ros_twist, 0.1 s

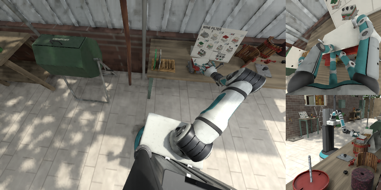R 822 -172 96, 83 47 -29, -28 -9 -95, 6, tips 0 -10 146, 90 -29 145, 6 9 148, -8 9 148, -100 -32 140. Base. Camera 3 203 825, 41 13 -90, 29 -96 0

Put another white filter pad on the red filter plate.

twist: {linear: {x: -0.034, y: -0.013, z: -0.032}, angular: {x: 0.00, y: 0.00, z: 0.00}}
gripper: {position: 0.016}
thumb: {thumb_x: 0.000, thumb_y: -0.044, thumb_z: 0.007}
index: {index_x: 0.101, index_y: -0.030, index_z: -0.061}
middle: {middle_x: 0.011, middle_y: 0.021, middle_z: -0.001}
ring: {ring_x: -0.002, ring_y: 0.012, ring_z: -0.001}
little: {little_x: -0.058, little_y: -0.019, little_z: -0.049}
cmd_vel: {linear: {x: 0.000, y: 0.000}, angular: {z: 0.00}}
